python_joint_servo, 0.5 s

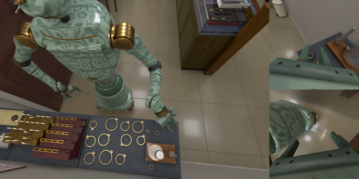R joints 6 55 -73 85 -138 31 0, 127 -320 546, -10 23 -97, 48 -84 -25, 110. L joints 0 34 11 117 22 -92 -100, 450 531 910, 54 61 -59, 75 -66 0, 34. Torso joints 327. Base. Camera 539 338 1650, -40 -6 -92, -6 100 -4
right.servo_j([0.103, 0.954, -1.271, 1.479, -2.414, 0.541, -0.002])
right.gripper.move(0.110)
left.servo_j([-0.002, 0.594, 0.195, 2.049, 0.385, -1.614, -1.748])
left.gripper.move(0.034)
torso.move(0.327)
base.move(0.000, 0.000, 0.000)

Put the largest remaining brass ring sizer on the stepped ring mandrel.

right.servo_j([0.103, 0.953, -1.271, 1.479, -2.412, 0.540, -0.003])
left.servo_j([-0.010, 0.552, 0.174, 2.016, 0.302, -1.620, -1.686])
